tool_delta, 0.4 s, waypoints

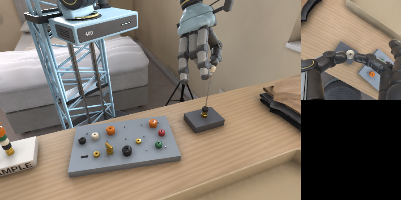R 171 255 544, 32 86 -41, -65 -11 -75, 13, tips 0 -20 158, 30 95 176, 0 16 160, -30 99 175. Camera 466, -1 56 83, 100 2 0

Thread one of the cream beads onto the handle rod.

R484496528500500500487t500506497i500500500m500492496r500500500
